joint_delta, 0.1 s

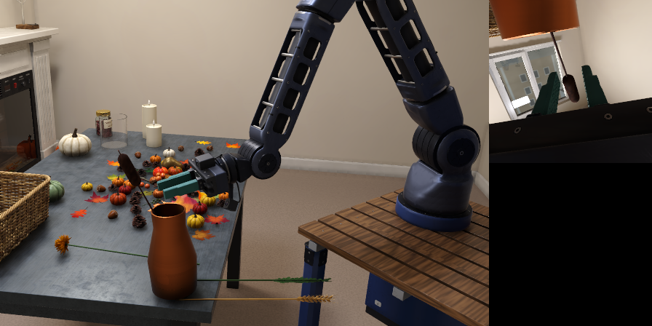R joints -62 30 11 128 -4 -56 -6, 361 644 261, 23 95 -20, -97 23 -4, 32. Camera -481 1147 676, 72 -61 -34, -63 -77 5

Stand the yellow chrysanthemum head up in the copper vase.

R529450499533488562531508
